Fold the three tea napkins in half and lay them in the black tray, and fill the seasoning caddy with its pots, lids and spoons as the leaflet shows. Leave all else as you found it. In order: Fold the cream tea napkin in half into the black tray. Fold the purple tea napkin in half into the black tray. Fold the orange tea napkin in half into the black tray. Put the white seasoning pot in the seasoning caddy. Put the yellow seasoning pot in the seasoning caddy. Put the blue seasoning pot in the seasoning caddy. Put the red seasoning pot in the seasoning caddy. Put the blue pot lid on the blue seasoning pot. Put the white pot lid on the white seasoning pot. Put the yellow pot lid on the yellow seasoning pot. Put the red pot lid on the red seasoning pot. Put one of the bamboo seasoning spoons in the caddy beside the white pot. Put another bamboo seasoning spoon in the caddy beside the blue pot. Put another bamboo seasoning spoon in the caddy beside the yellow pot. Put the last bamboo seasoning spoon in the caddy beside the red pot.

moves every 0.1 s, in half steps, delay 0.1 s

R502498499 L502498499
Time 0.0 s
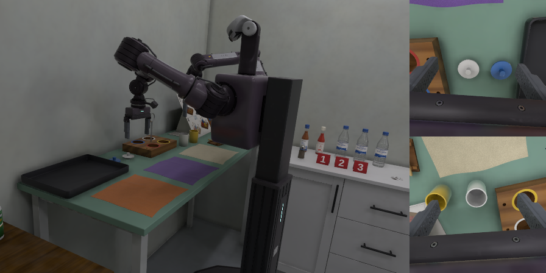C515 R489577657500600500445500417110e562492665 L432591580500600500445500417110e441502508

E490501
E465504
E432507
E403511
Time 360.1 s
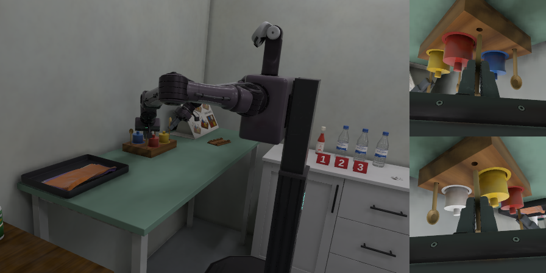C515 R460597654441571462554500416007e572532704 L438598607487571569402500481007e479526493

R503500501
R503500503
hold
R503498501
hold
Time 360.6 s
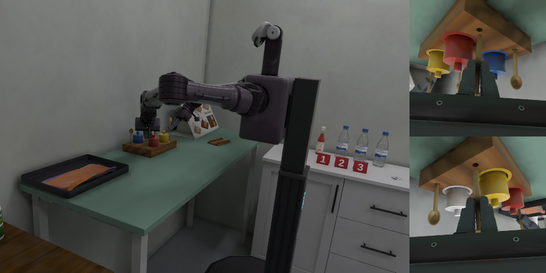C515 R460597654441571462554500416007e572532704 L438598607487571569402500481007e479526493

L502498499
R502500499
R501504497
R503508497
R504508498
R502508499
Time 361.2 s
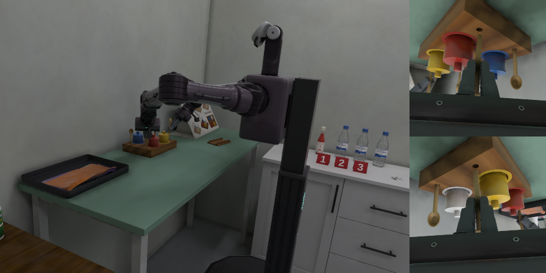C515 R460598654441571462554500416007e572532704 L438597607487571569402500481007e479526493

R502508499
R502508499
R502506499
R502508499
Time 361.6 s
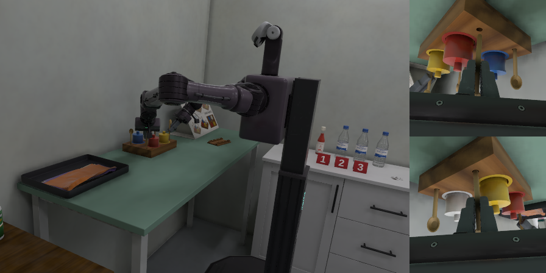C515 R460601654441571462554500416007e572533704 L438597607487571569402500481007e479526493

R502508499
R504508498
R504508498
R502508499
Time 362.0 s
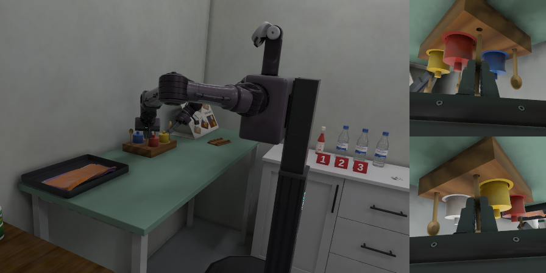C515 R460603654441571462554500416007e571534704 L438597607487571569402500481007e479526493

R502508499
R502508499
R502508499
R502508499
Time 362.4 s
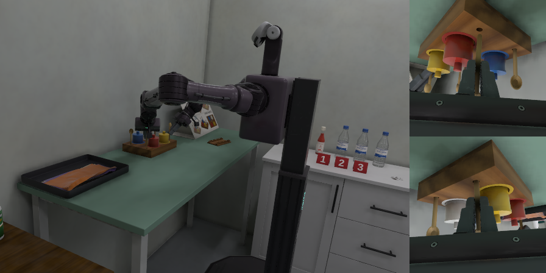C515 R460605654441571462554500416007e571535704 L438598607487571569402500481007e479526493

R503508501
R503508501
R502508499
R502506499
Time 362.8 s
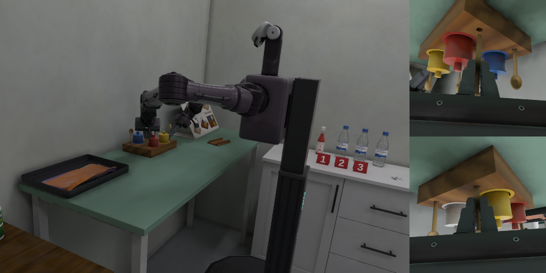C515 R460607654441571462554500416007e571536704 L438598607487571569402500481007e479526493

hold
hold
hold
hold
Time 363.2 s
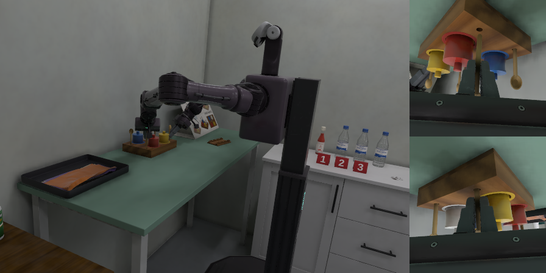C515 R460608654441571462554500416007e571536704 L438598607487571569402500481007e479526493

hold
hold
hold
L502502499
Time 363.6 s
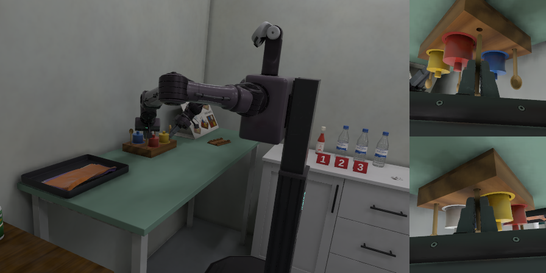C515 R460608654441571462554500416007e571536704 L438598607487571569402500481007e479526493

L504504500
L504506500
L503508501
L502508499
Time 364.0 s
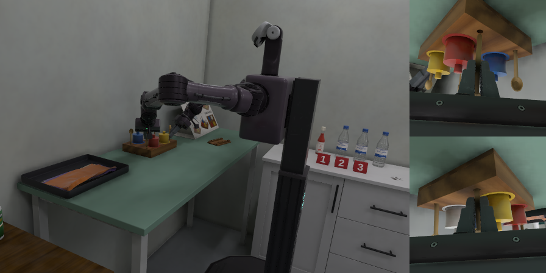C515 R460608654441571462554500416007e571536704 L439599607487571569402500481007e479526493

L502508499
L501508497
L502508499
L502508499
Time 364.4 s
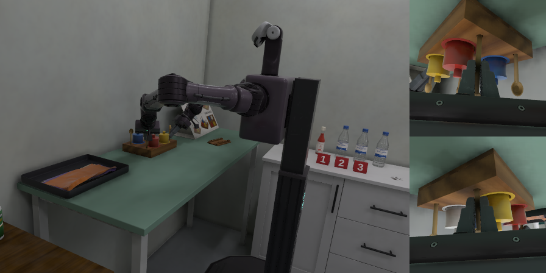C515 R460608654441571462554500416007e571536704 L438601607487571569402500481007e478527493

L502508499
L502508499
L502508499e496498506
L502508499e496498506
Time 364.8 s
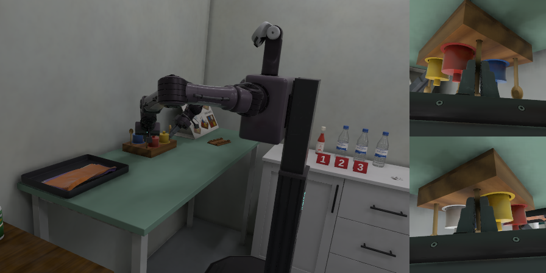C515 R460608654441571462554500416007e571536704 L438603607487571569402500481007e478528494

L502506499e496502506
L504508498e496506506
L502508499e496504506
L502510499e496504506
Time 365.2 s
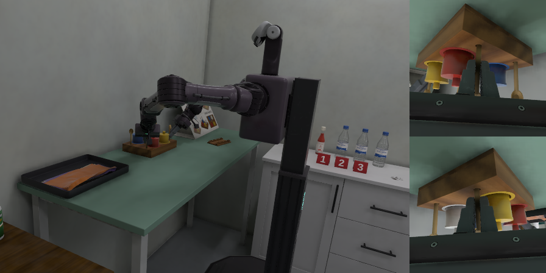C515 R460608654441571462554500416007e571536703 L438605607487571569402500481007e478528494

L502508499e496502506
L502508499
L502508499
hold
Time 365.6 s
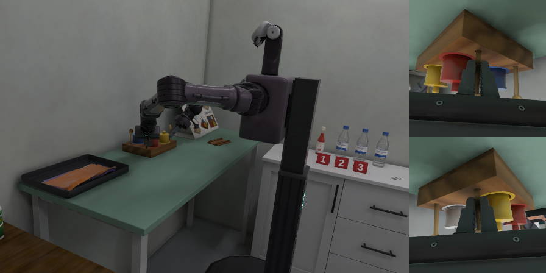C515 R460608654441571462554500416007e571536703 L438607607487571569402500481007e477529495

L502500499
hold
hold
hold
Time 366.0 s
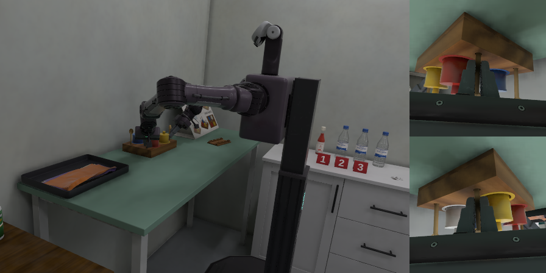C515 R460608654441571462554500416007e571536703 L438608607487571569402500481007e477529495

hold
hold
hold
hold
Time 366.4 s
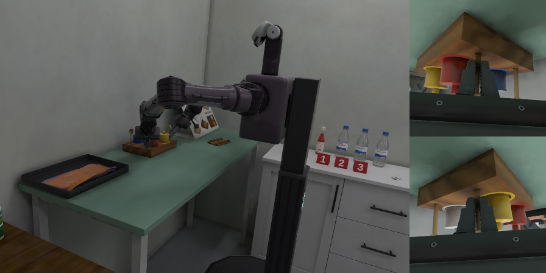C515 R460608654441571462554500416007e571536703 L438608607487571569402500481007e477529495

hold
hold
hold
R502498499500500500512 L502500499500500500512
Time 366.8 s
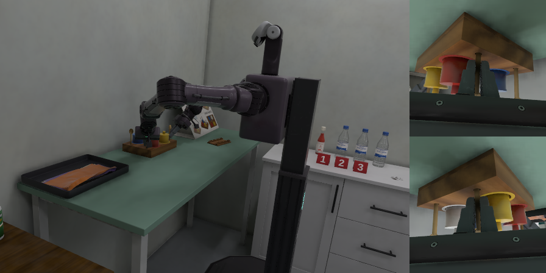C515 R460608654441571462554500416007e571536703 L438608607487571569402500481007e477529495

hold
hold
hold
hold
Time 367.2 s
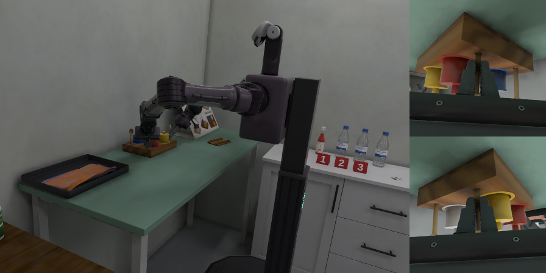C515 R460608654441571462554500416012e571536703 L438608607487571569402500481007e477529495

hold
hold
hold
hold
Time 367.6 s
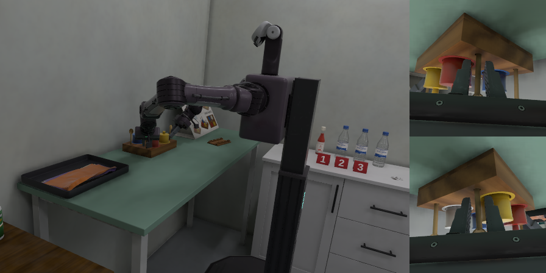C515 R460608654441571462554500416019e571536703 L438608607487571569402500481019e477529495

hold
hold
R505494502 L502494495
R509490505 L501488488
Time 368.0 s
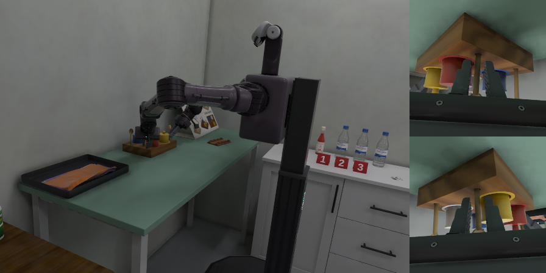C515 R460608654441571462554500416019e571536703 L438608607487571569402500481019e477529495

R513484510 L502482484
R516478512 L502478479
R521474513 L504476474
R526470515498500501503 L507472471500500500503
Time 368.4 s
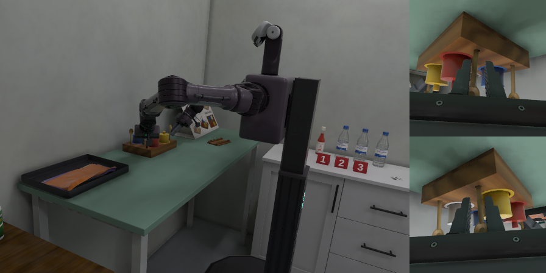C515 R462605656441571462554500416019e574535704 L438605604487571569402500481019e479528492

R531466515 L512466468
R534464513500500500523 L517462469500500500523
R537464510500504500500 L520462471500496500500
R537462510500510500540 L525462472500490500540
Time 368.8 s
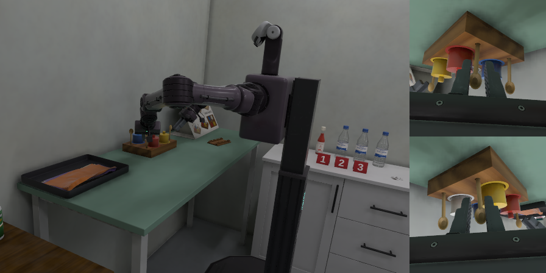C515 R469598659441571462554500416019e582533706 L440598598487571569402500481019e484527484

R541462508500512500533 L529462472500488500533
R543466503500512500536 L532464473500490500536
R541468499500512500500 L532468475500490500500
R539472498500512500520 L531472475500490500520
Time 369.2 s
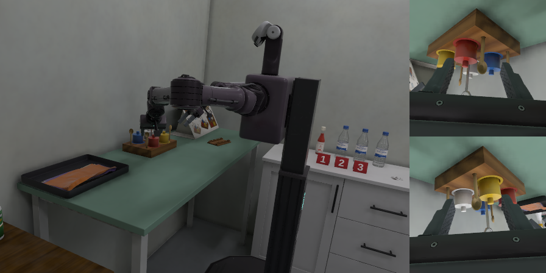C515 R477590661437571467547500412073e593532706 L446590591481571568404500474073e490527476

R536476497500510500500 L530476478500492500500
R532478494500508500511 L529478481500494500511
R532482492500506500500 L527480482500494500500
R528484494500506500506 L523482483500494500506
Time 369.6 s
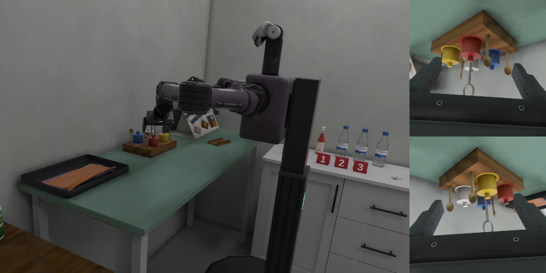C515 R485584660435570472540500408104e601532705 L452585587477571567405500467104e497528471

R522486495 L520486487500496500500
R517490495500502500500 L516490491
R509496496500502500500 L509496496500498500500
R504498498
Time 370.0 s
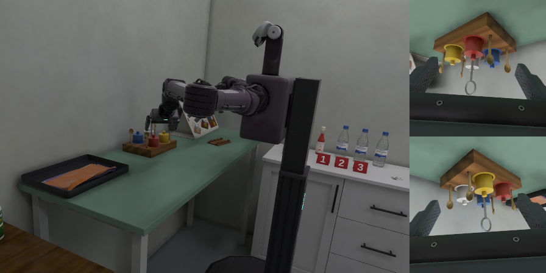C515 R490582659434570474537500407110e606532705 L456582584475571566407500464110e501529467

hold
hold
hold
hold
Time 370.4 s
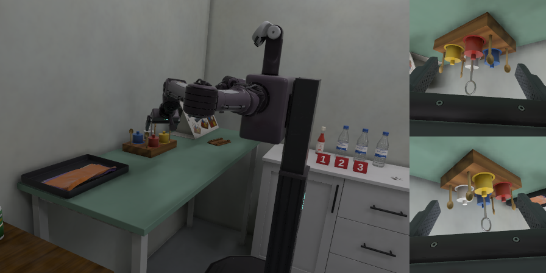C515 R490582659434570474536500407110e606532704 L457582584474571566407500464110e501529467

hold
hold
hold
hold
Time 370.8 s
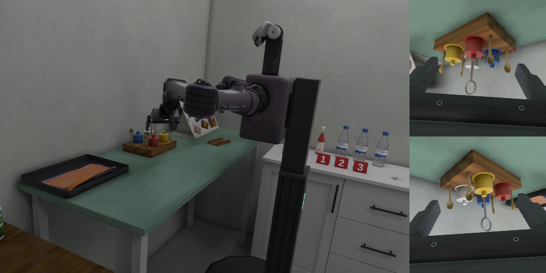C515 R490582659434570474536500407110e606532704 L457582584474571566407500464110e501529467

hold
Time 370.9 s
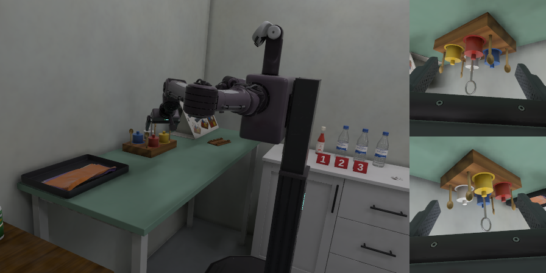C515 R490582659434570474536500407110e606532704 L457582584474571566407500464110e501529467

hold
hold
hold
hold
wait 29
done
